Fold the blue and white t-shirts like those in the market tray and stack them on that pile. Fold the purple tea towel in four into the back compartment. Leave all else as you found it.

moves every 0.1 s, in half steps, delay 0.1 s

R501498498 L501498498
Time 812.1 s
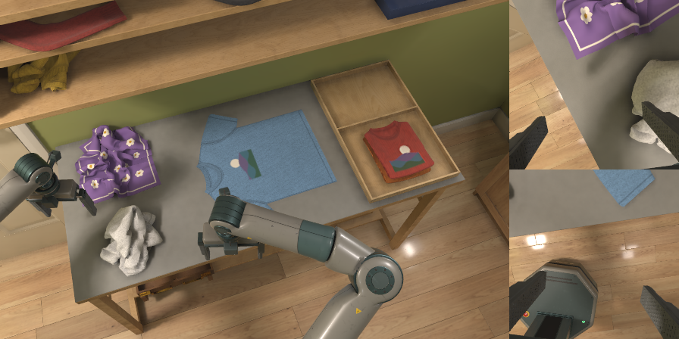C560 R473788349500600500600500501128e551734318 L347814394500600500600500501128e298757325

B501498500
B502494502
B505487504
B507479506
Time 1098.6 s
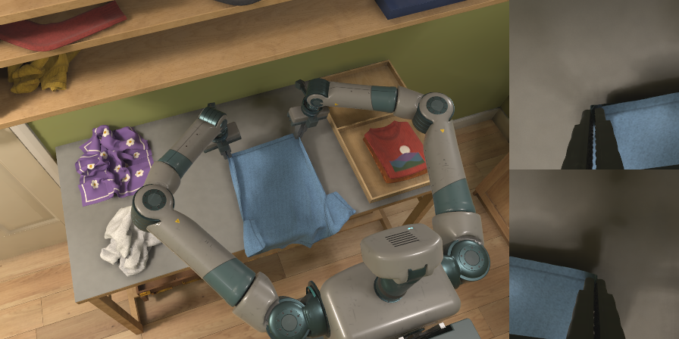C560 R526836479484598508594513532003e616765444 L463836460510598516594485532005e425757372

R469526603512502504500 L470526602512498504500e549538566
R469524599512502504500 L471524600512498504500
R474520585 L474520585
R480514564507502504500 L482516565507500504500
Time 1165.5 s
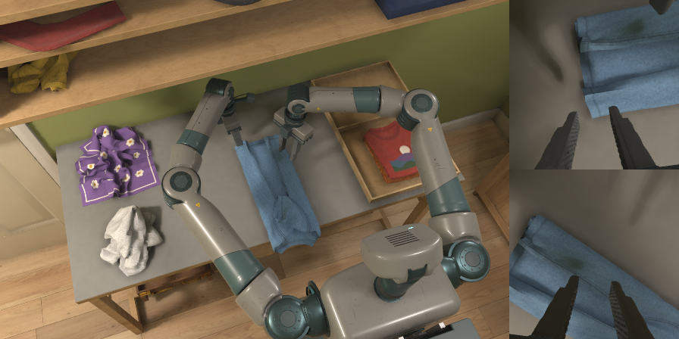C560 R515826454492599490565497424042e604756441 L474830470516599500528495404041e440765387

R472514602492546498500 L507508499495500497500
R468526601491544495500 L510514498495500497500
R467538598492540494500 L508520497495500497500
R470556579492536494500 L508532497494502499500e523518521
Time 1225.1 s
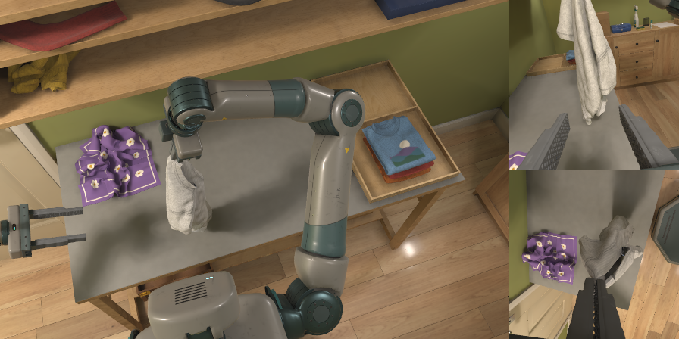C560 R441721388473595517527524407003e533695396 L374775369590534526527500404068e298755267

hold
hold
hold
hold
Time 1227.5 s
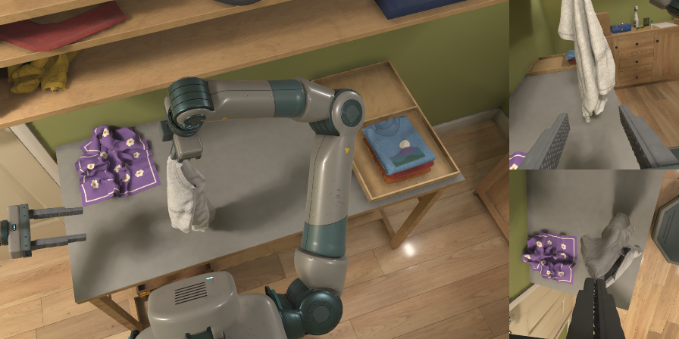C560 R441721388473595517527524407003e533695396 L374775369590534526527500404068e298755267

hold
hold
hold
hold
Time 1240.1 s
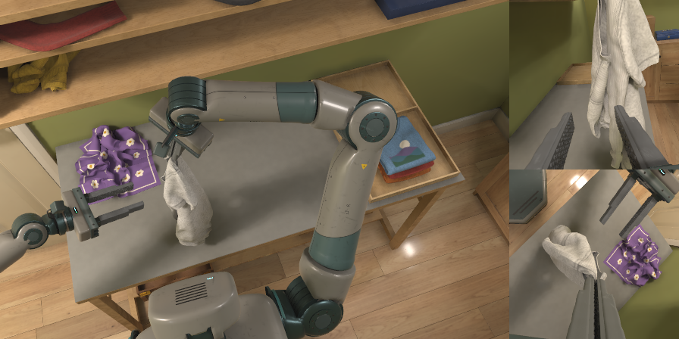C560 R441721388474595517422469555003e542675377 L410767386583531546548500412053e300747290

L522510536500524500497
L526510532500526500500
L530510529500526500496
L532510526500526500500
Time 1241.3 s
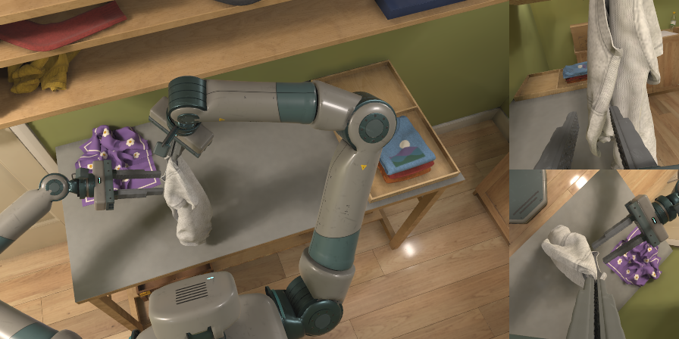C560 R441721388474595516422469555003e542676376 L425773397593531519520500402043e309758319

L546514508
L546514508
L546512508
L544512507e520498535
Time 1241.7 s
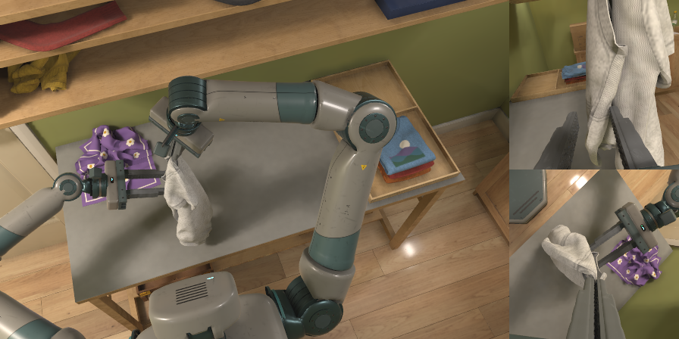C560 R441721388474595516422469555003e542676376 L432775399593531519520500402043e311759324

L544510507e517496532
L536508505e514494525
L529506504
hold
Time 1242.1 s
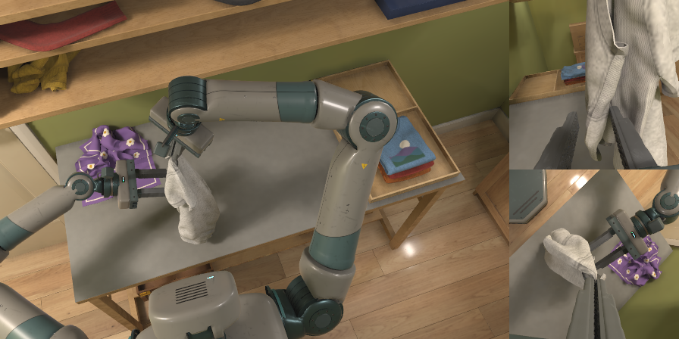C560 R441721388474595516422469555003e542675377 L438777400593531519520500402043e314758329

L509502500
hold
hold
hold
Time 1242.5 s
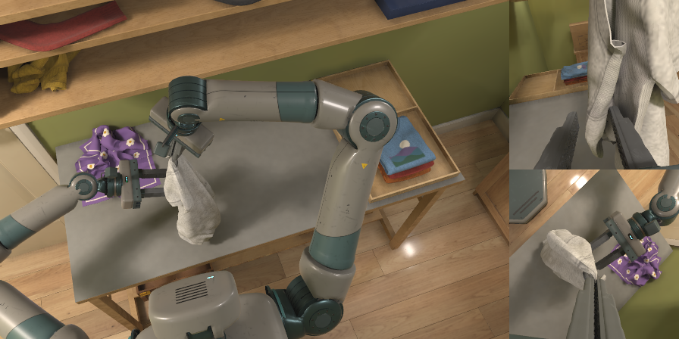C560 R441721388474595516422469555003e542675377 L439778400593531519520500402043e314758329

hold
hold
hold
hold
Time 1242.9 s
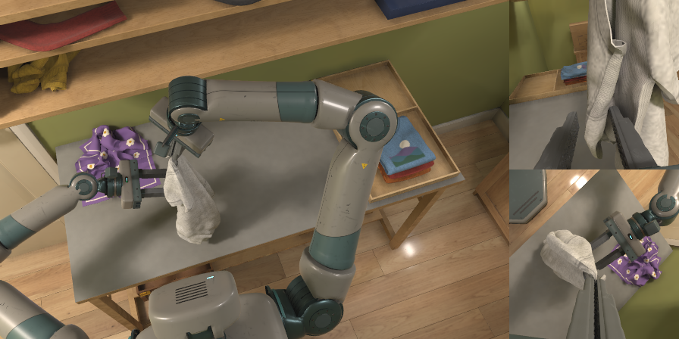C560 R441721388474595516422469555003e542675377 L439778400593531519520500402043e314758329

hold
hold
hold
hold
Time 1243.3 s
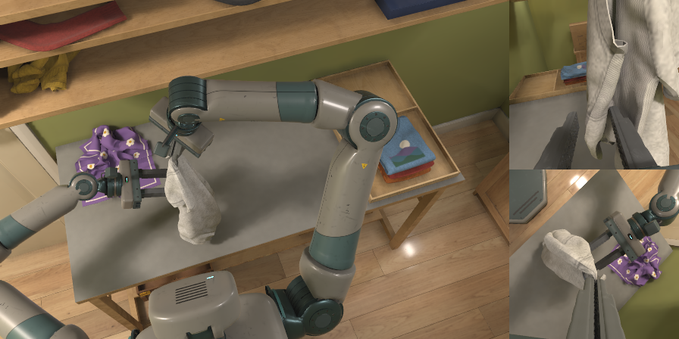C560 R441721388474595516422469555003e542675377 L439778400593531519520500402043e314758329

hold
hold
hold
hold
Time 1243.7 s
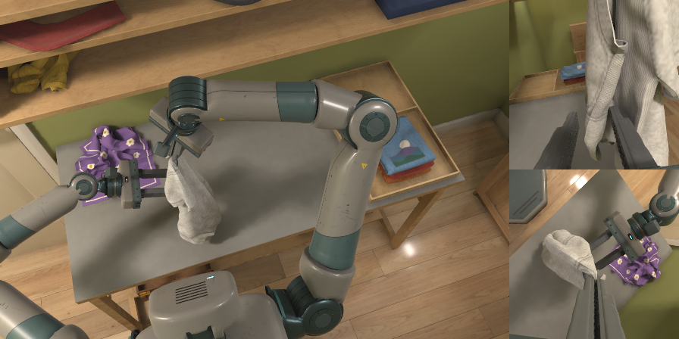C560 R441721388474595516422469555003e542675377 L439778400593531519520500402043e314758329

hold
hold
hold
hold
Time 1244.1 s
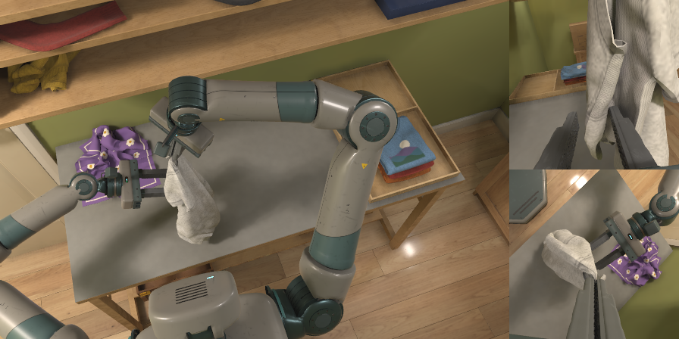C560 R441721388474595516422469555003e542675377 L439778400593531519520500402043e314758329

hold
hold
hold
hold
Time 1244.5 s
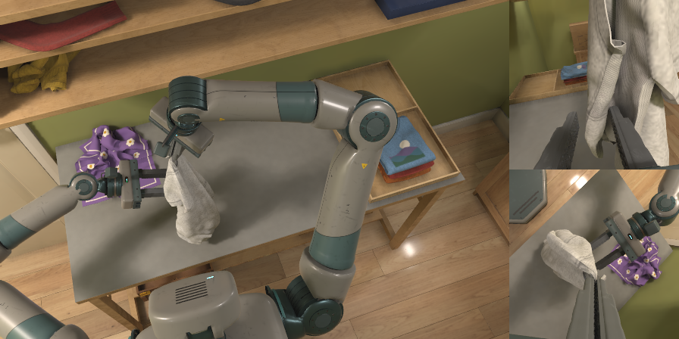C560 R441721388474595516422469555003e542675377 L439778400593531519520500402043e314758329

hold
hold
hold
hold
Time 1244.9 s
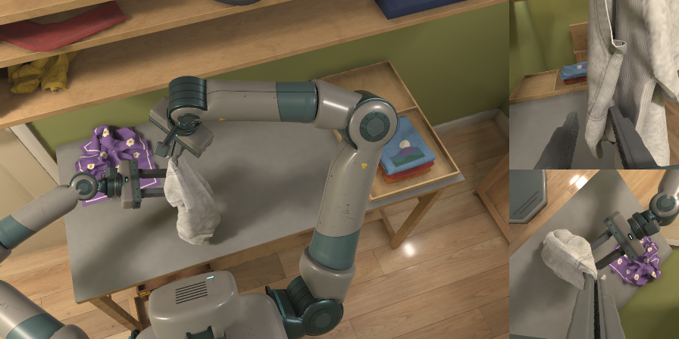C560 R441721388474595516422469555003e542675377 L439778400593531519520500402043e314758329

hold
hold
hold
hold
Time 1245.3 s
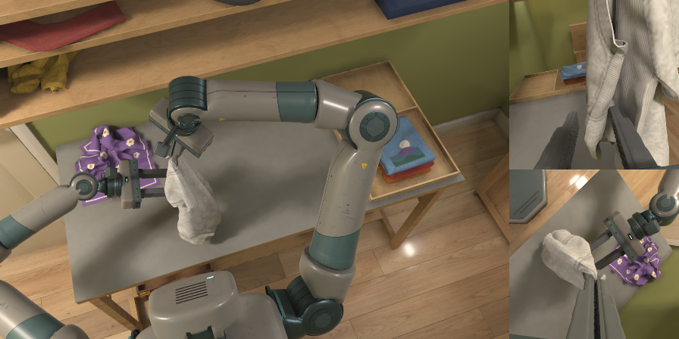C560 R441721388474595516422469555003e542675377 L439778400593531519520500402043e314758329

hold
hold
L507500499500500500497
L512500499500500500489
L513502500
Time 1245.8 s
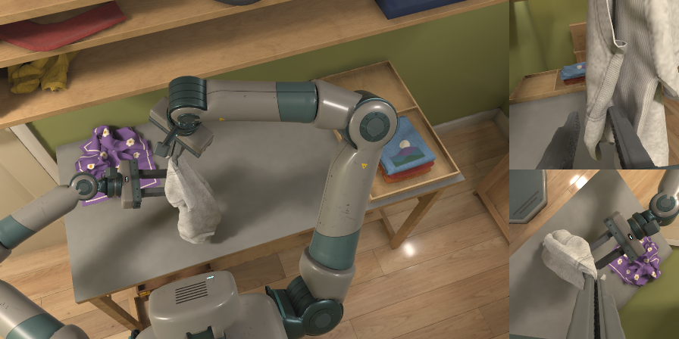C560 R441721388474595516422469555003e542675377 L440778400593531519520500402032e315758330

L513502500500500500490
L512502499
hold
hold
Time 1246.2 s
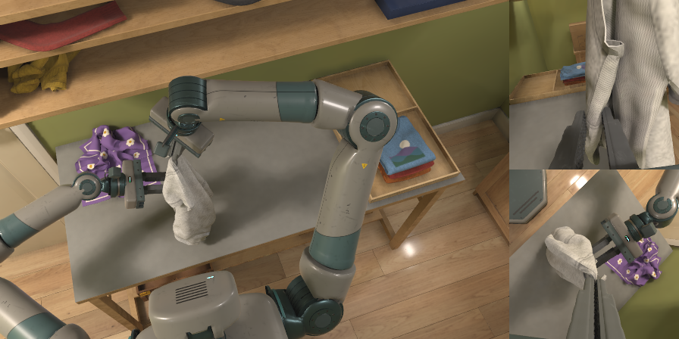C560 R441721388474595516422469555003e542675377 L441778400593531519520500402022e315758331

hold
L501498498500500500491
hold
hold
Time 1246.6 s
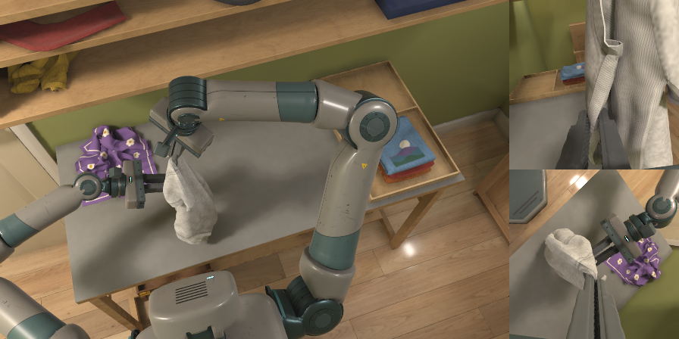C560 R441721388474595516422469555003e542675377 L442778400593531519520500402013e315758331

hold
L503498499500500500494
L503498499500500500494
L503498499500500500495
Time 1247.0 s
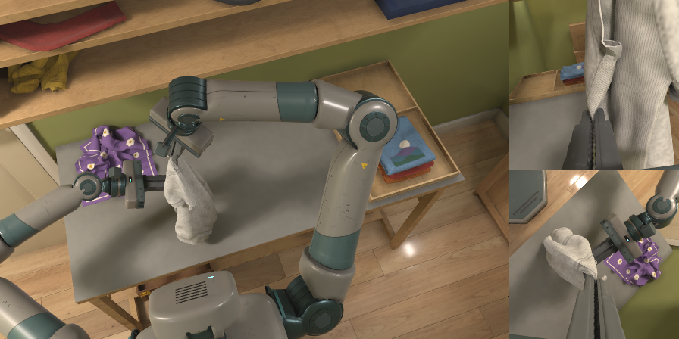C560 R441721388474595516422469555003e542675377 L442778401593531519520500402004e315759331

hold
hold
hold
hold
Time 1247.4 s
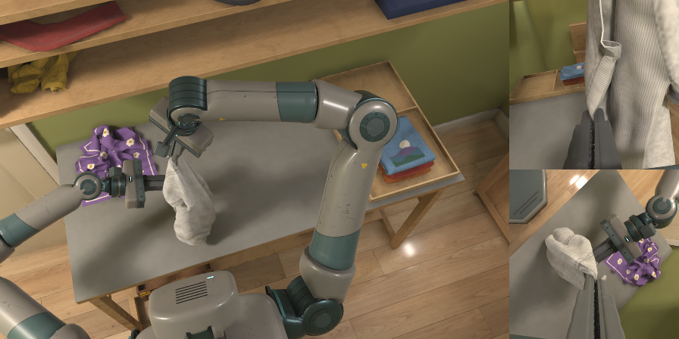C560 R441721388474595516422469555003e542675377 L442778401593531519520499402003e315759331

hold
hold
hold
hold
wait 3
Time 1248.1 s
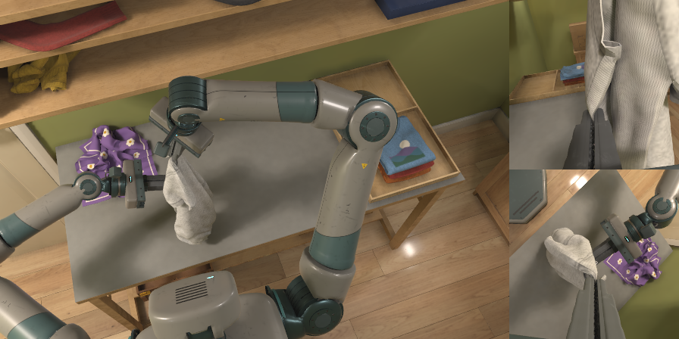C560 R441721388474595516422469555003e542675377 L442778401593531519520499402003e315759331

L499498497
hold
hold
hold
hold
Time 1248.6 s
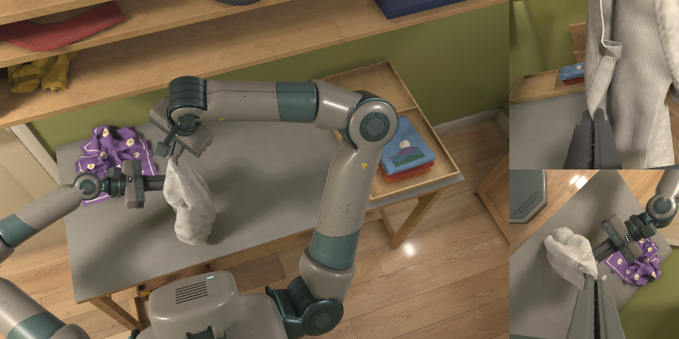C560 R441721388474595516422469555003e542675377 L441778401593531519520499402003e315759331

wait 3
R505500498503494499500 L497498494501500503500
R509500500505486498500 L492498489502500505500
R514502503508474497500 L482498482502498510500
R519502503512464495500 L474496475502498514500
R521504504513456493500 L469494473502498519500
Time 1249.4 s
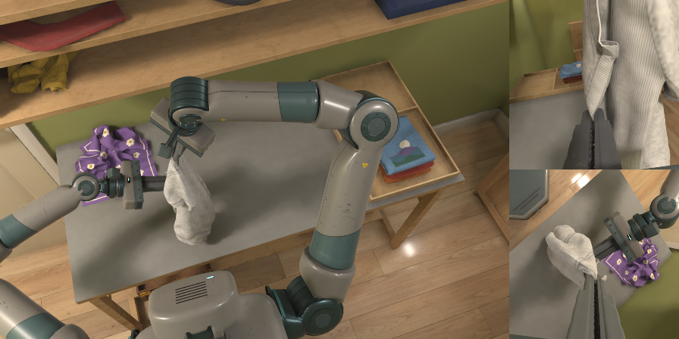C560 R442721389473595517418468547003e543677378 L439778399592533519520501402003e314755329

R523504503513454493500 L467494472501498521500e485446472
R521506504513454493500 L469492473501498521500e487446473
R522506505513454493500 L468492474502498519500e488446471
R522506505513452493500 L470490475502498519500
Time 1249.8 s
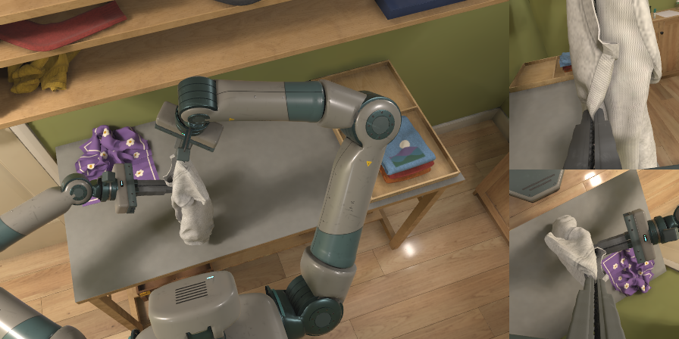C560 R445722390473595517407469522003e546680381 L434777395588543521522504402003e311747324

R522504505514452494500 L470490475502498519500
R521504502514452494500 L472490476501498521500
R523504503514454494500 L472488476502498519500
R523504503513454493500 L474484477500498518500
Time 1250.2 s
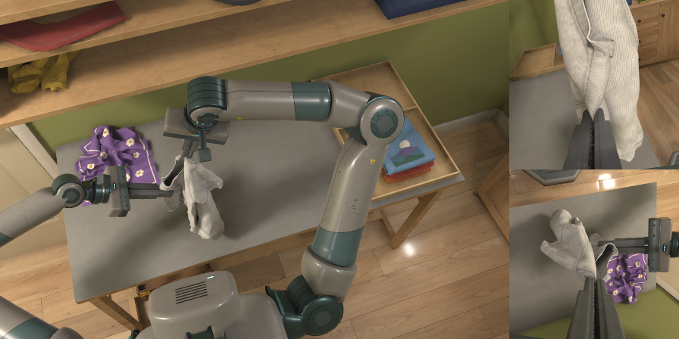C560 R449723391472594517404472494003e549684384 L429776391583551523522507403003e310739319

R522504505514454491500 L474480477500498518500
R521504504514454491500 L475476478500496518500
R521504504514454494500 L474474480502496519500
R522506505514454494500 L476472481502496519500
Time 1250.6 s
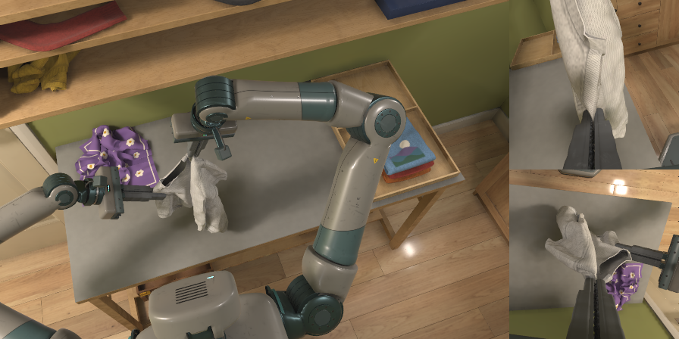C560 R452724392472595517408478468003e551688386 L424773388577559524523509403003e309732315

R522504505514452494500 L478472482502498519500e507452483
R522504505513452493500 L480470483499498520500e507452486
R521504502513452493500 L481470484500496518500e509454487
R521504502515454492500 L483466485500496518500e511452488
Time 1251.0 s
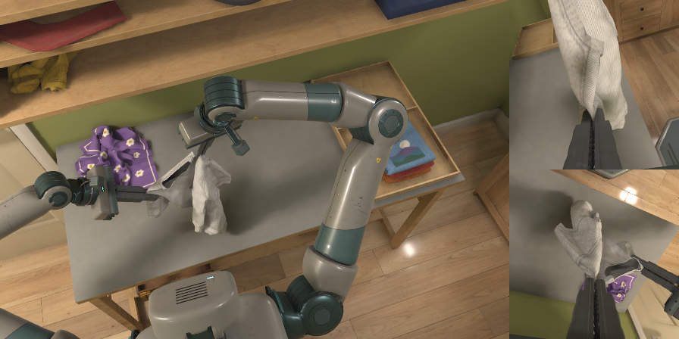C560 R455725393471594516417484446003e553692388 L421769386571566525523512404003e309727312

R521504502515454492500 L486464484502496519500e512456490
R521504504515454492500 L486462484502496519500e514454491
R522504505514454494500 L485460485502496519500
R522506505514454494500 L486458488500496518500
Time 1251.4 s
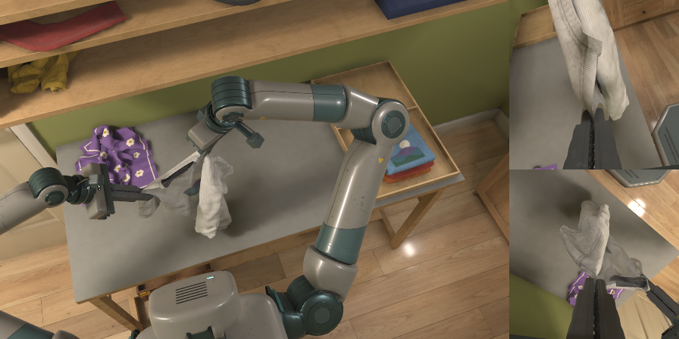C560 R458726393471594516436493423003e556696390 L417763383562573527525515404003e311717309

R522506505514454494500e516522508 L488456489500496518500
R521504504514454494500 L494454490500496518500
R521504504514454494500 L496454491502496519500
R521504502515454492500 L499454493502494519500
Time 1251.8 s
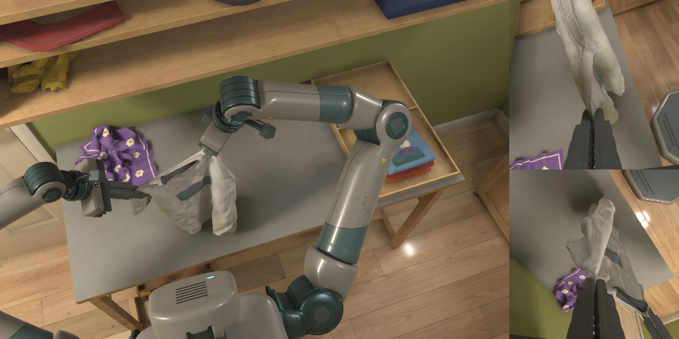C560 R461727394470594516455501411003e558699391 L415757382555578528525517405003e313712308

R523504503515452492500 L501454494500494518500
R521504504515452492500 L503452495500494518500e534446504
R521504504514454494495 L503452495500494518500e537444503
R521504504514454494500 L505450496500494518500e537444503
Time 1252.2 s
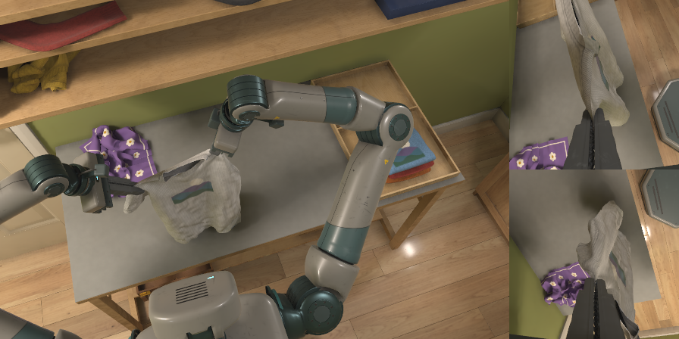C560 R465728395469594516484511402003e561704393 L415749381545584530526520406003e319701309

R521504502515454492500 L506448497500494518500e537446506
R521504502515454492500 L506448497500496518500e539448507
R521504504515454492500 L507448499501496516500
R518504505512462495500 L507456499502496514500
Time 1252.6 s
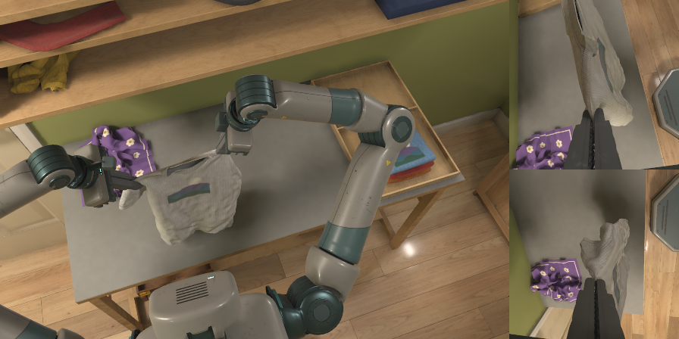C560 R468729396469594516510520402002e563707394 L416741381536588531527523406003e326692309

R514502503509470496500 L507464499501496512500
R509502500506482497500 L505478498
R504500497
hold
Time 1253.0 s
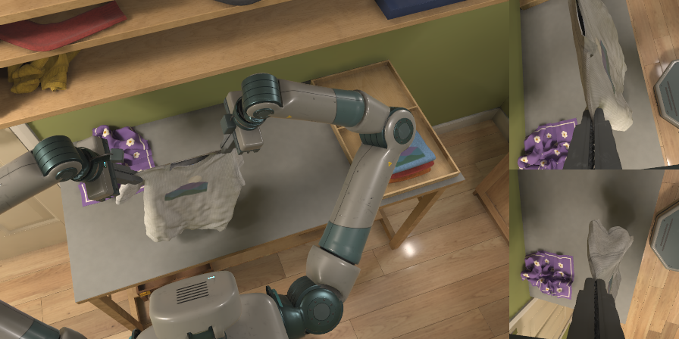C560 R470730397468594515526524407002e564709394 L417736381530590532527524407003e330688310

hold
hold
hold
hold
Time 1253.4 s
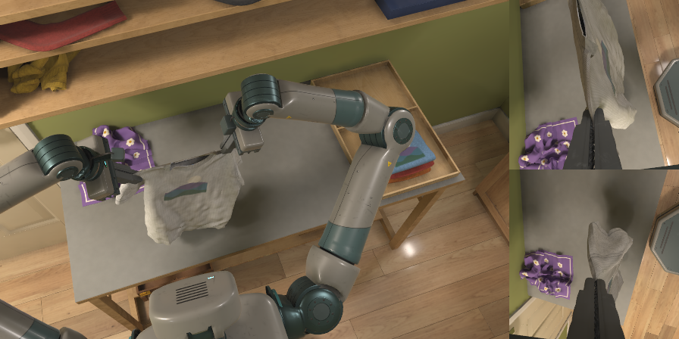C560 R470730397469594515527524407002e564709394 L417736381529590532527524407003e330688310

hold
R499498497
hold
hold
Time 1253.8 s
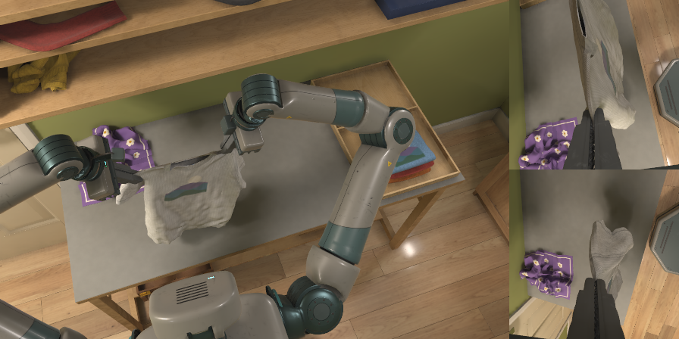C560 R470730397469594515527524407002e564709395 L417736381529590532527524407003e330688310

R499498497
hold
hold
hold
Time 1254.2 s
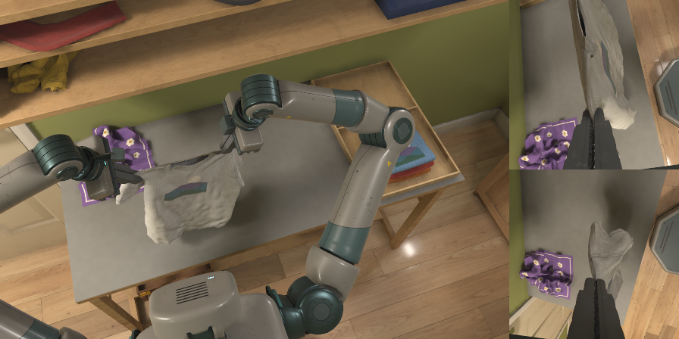C560 R470730397469594515527524407002e563709395 L417736381529590532527524407003e330688310

hold
hold
hold
hold
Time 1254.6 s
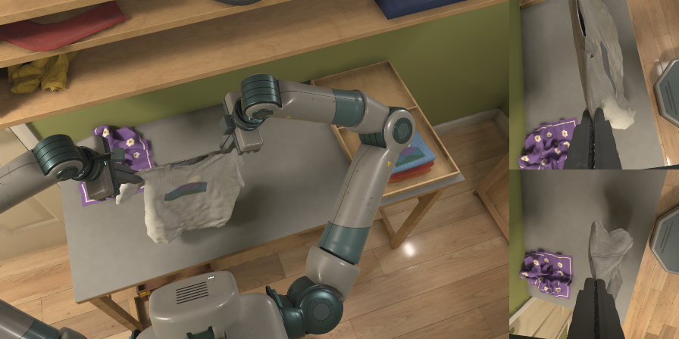C560 R470730397469594515527524407002e563709395 L417736381529590532527524407003e330688310

hold
hold
hold
hold
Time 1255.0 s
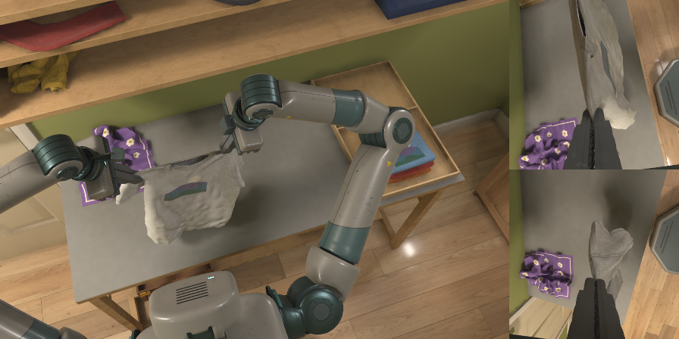C560 R470730397469594515527524407002e563709395 L417736381529590532527524407003e330688310

hold
hold
hold
hold
hold
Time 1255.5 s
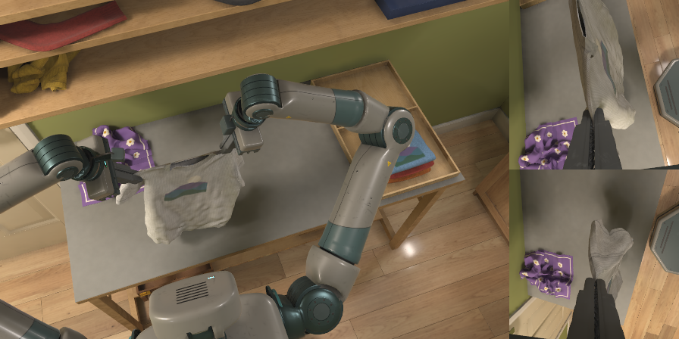C560 R470730397469594515527524407002e563709395 L417736381529590532527524407003e330688310

hold
B500499500
B500493500
B500483500
B500470500
B500458500
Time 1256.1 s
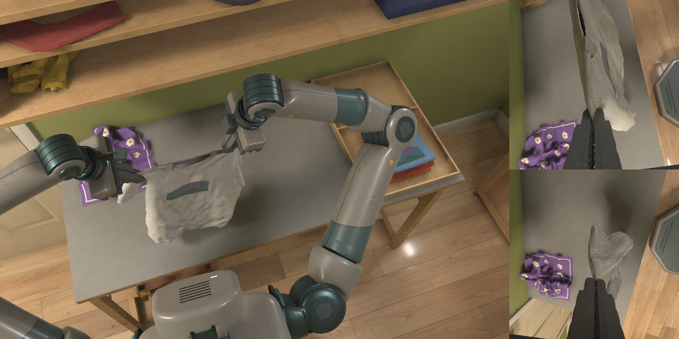C560 R474730398469594516527524407002e569709396 L422736382530590532527524407003e336688312

B500448500
L509496500 B500440500
B500435500
B500432501
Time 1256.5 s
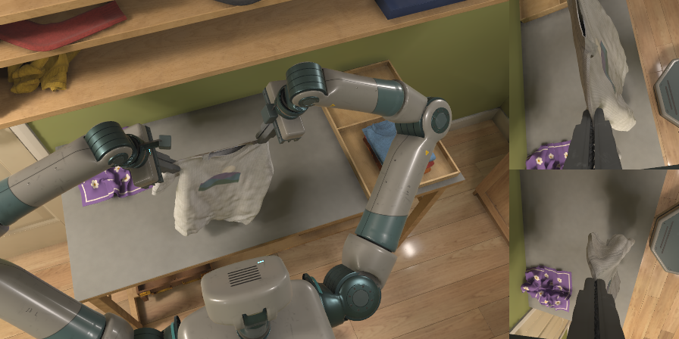C560 R499730406469594515527524407002e592709403 L446736390529590532527524407003e358688319

B500431501
B500432500
B500436500
B500441500
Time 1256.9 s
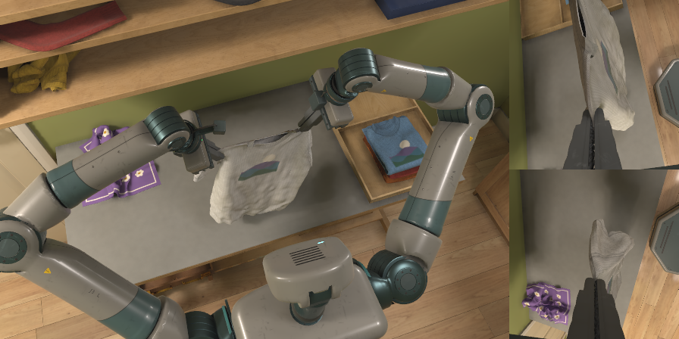C560 R525730414469594515527524407002e618709412 L473736398529590532527524407003e385688326

B500449500
B500459500
B500471500
B500482500
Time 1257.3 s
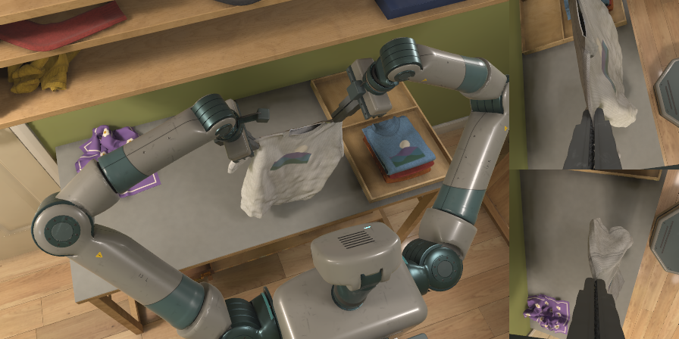C560 R543730419468594515527524407002e635709417 L490736403529590532527524407003e402688331

hold
hold
hold
hold
